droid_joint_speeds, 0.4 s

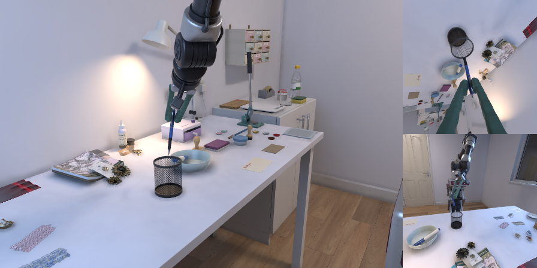R joints -16 52 -28 99 39 -7 15, 728 -138 227, 58 -40 -71, 71 68 20, 8. Torso joints 281. Camera 150 550 444, 55 -78 -29, -82 -57 0

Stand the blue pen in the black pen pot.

[0.18, 0.24, 0.28, -0.05, -0.08, -0.31, 0.08, 0.95, 0.000]
